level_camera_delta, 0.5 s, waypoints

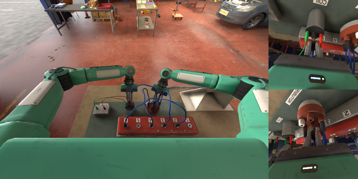R 149 567 320, -32 76 -56, 88 1 -48, 14. L -34 556 320, 1 76 -64, 100 1 2, 14. Base. Head 0 53. Camera 712, 0 80 61, 100 0 0

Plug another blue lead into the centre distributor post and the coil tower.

R500511500500500500486 L500511501500500499486 B500500500
